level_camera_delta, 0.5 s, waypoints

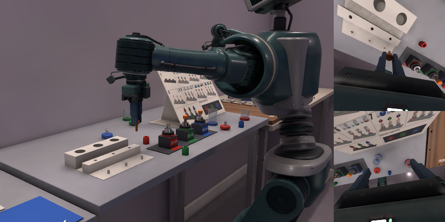R 237 189 1579, 0 100 0, 61 0 79, 110. L -100 276 1077, 0 100 -1, 38 1 93, 17. Base. Camera 406, 0 22 98, 100 0 0

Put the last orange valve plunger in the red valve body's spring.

R500500500 L588483584500500500483 B500500500
